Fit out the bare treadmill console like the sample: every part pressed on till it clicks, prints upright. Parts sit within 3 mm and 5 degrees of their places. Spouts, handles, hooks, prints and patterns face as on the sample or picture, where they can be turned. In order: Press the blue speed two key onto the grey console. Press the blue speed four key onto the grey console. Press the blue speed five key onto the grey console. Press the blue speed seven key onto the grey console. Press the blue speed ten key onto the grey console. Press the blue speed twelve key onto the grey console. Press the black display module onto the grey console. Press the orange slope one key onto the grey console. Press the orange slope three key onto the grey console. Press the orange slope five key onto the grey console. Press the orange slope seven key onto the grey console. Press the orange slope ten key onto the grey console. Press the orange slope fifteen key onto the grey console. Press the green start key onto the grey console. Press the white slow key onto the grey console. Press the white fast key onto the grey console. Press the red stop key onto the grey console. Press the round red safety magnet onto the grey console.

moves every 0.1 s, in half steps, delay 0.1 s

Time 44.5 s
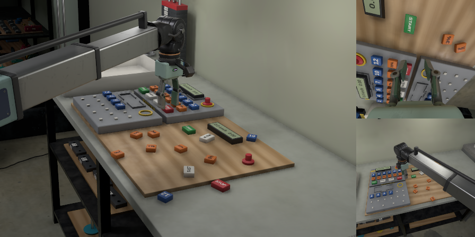C521 R502632624500600500429500430043e491576602

R637500442500472498500
R635500442500470498500
R635500442500470500500
R635500440500470500500
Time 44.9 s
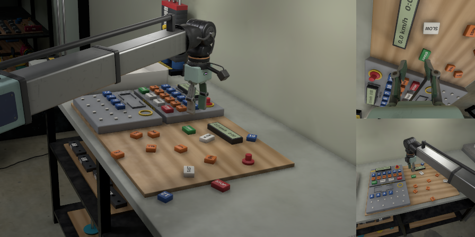C521 R527632614500600500443500418043e511576595

R637504440500472500500
R635508442500472500500
R626520447500472498500
R610532453500474498500
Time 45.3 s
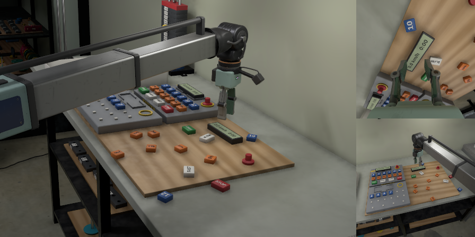C521 R545632606500600500454500411043e530577587

R586538463500480498500
R561536473500486500500
R536526485500492500500
hold
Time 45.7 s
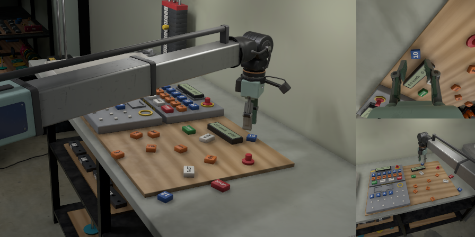C521 R559638601500600500464500407043e541582583

hold
hold
hold
R498514500500498500500
R498526500
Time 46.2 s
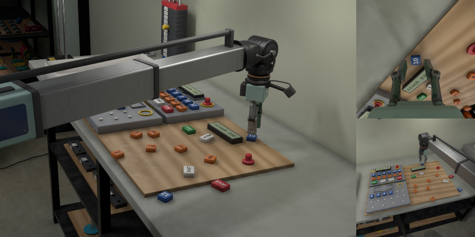C521 R560639600500600500465500406043e542583583

R498538500
R500538500
R500528500
hold
